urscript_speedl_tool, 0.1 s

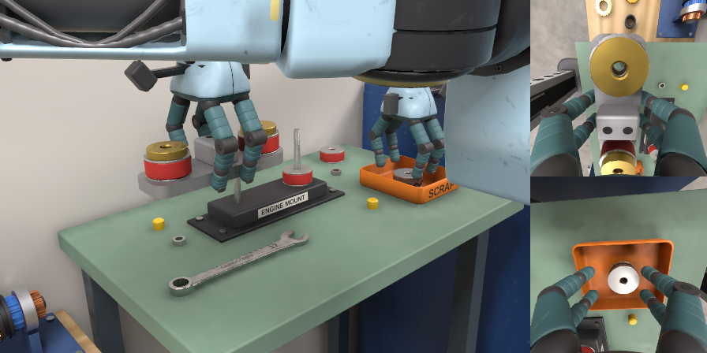R 224 304 867, 0 100 0, 59 0 -81, 60, tips 19 -39 131, 19 37 131, -19 38 131, -19 -38 131. L -62 199 574, 0 100 0, -63 0 77, 46, tips 18 30 130, 19 -32 131, -19 -32 131, -19 31 130. Base. Camera 346, -1 35 94, 100 4 0

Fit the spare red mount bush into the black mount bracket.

speedl(in_tool([-0.027, -0.185, -0.014, 0.01, 0.00, 1.27]), a=5) # right
rq_move(112) # right
set_thumb([0.000, 0.000, 0.000]) # right
set_index([0.000, 0.000, 0.000]) # right
set_middle([0.000, 0.000, 0.000]) # right
set_ring([0.000, 0.000, 0.000]) # right
speedl(in_tool([0.000, 0.000, 0.000, 0.00, 0.00, 0.00]), a=5) # left
rq_move(183) # left
set_thumb([0.000, 0.000, 0.000]) # left
set_index([0.000, 0.000, 0.000]) # left
set_middle([0.000, 0.000, 0.000]) # left
set_ring([0.000, 0.000, 0.000]) # left
set_base([0.000, 0.000, 0.00])
